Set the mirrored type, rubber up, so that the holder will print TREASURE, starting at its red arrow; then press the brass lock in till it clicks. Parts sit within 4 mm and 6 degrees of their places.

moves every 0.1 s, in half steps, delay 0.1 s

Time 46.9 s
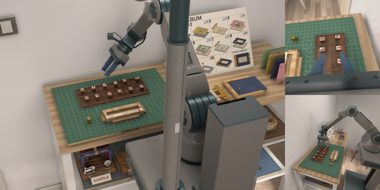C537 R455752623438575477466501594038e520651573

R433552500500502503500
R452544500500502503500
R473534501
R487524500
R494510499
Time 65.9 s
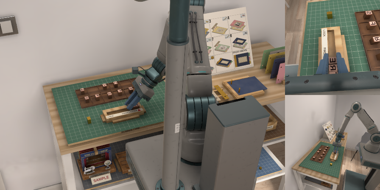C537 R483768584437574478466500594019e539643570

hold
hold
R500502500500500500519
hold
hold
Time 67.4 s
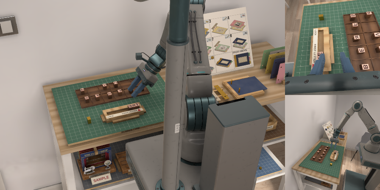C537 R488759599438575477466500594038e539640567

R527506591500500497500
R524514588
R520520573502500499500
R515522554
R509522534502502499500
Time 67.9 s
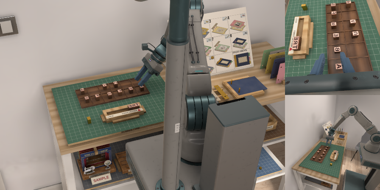C537 R495762622439576477465500594038e539650576

R505518516
R502510506
hold
hold
R499500498
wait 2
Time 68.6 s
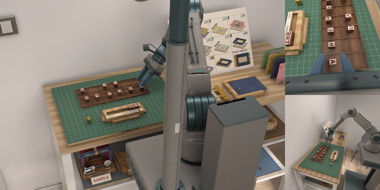C537 R496765625439576478466500594038e539655579

R502514499
R502526499500498500500
R502528499
R500522500
R500512500
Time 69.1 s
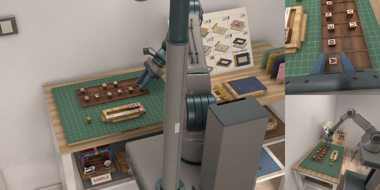C537 R496770625439576478465500594038e539658581

R501506502
hold
hold
R499500498500500500462
hold
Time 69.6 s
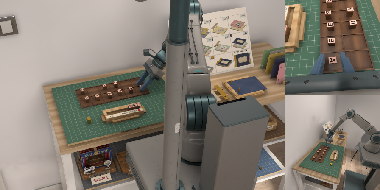C537 R496771625439576478466500594038e539659582

R500500500
hold
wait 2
R500480500
R500462497
R496454485
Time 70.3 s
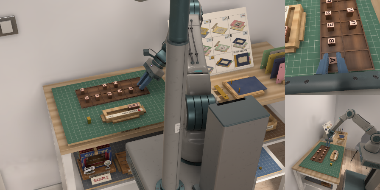C537 R496770625439576478466500594019e539658581

R488458469
R477464442
R469470420
R465480408
R462488405
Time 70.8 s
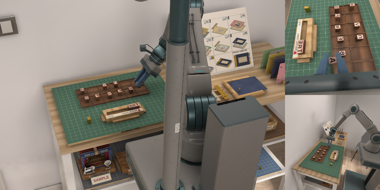C537 R491759613439576478466500594019e538646573

R462498405
R465504408
R472508423
R478512441
R486516463
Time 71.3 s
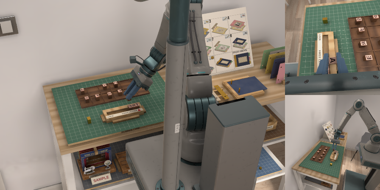C537 R482759588439576478466500594019e536637564

R491516479
hold
R500502497
hold
hold
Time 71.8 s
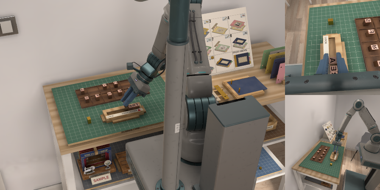C537 R479762583439576478466500594019e536638565

R498510501
R498522501
R500524500
R501518502
R501514502
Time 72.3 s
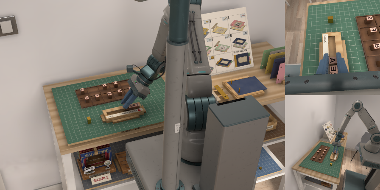C537 R479766583439576477465500594019e536640568

R503514500
R503512500
R503508500
hold
hold
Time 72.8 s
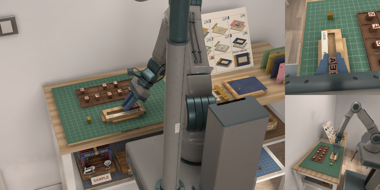C537 R480769583439576478466500594019e536643570

R501502502502500499519
hold
hold
hold
R502490499
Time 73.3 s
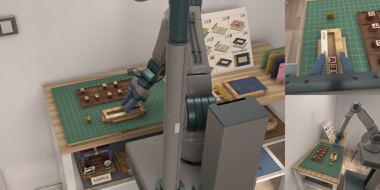C537 R480769583440577478466500594038e536643570

R502470499
R490460503
R470462511498500501500
R446470525
R421478535
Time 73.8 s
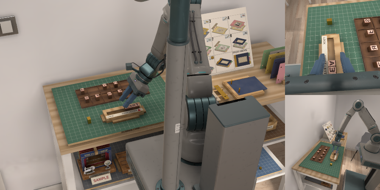C537 R477762584439576478466500594038e535638565

R404488541
R399496543
R400504544500500503500
R401510543
R412516540
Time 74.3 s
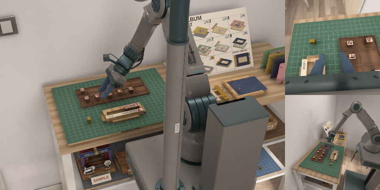C537 R452759595439576477465500594038e520644567

R428520532
R451522522500502503500
R474520513
R489516506
hold
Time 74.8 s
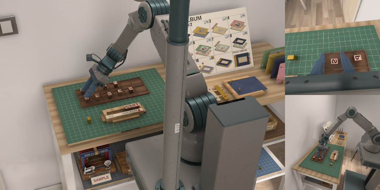C537 R435764603438575477466501594038e510655571

hold
hold
hold
hold
R500514500
R501526502
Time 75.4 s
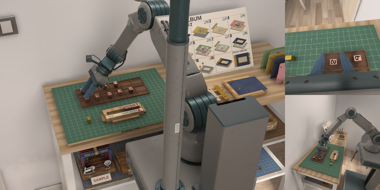C537 R435765603438575477466500594038e510656572

R501528502
R500520500
R500512500
R500506500
hold
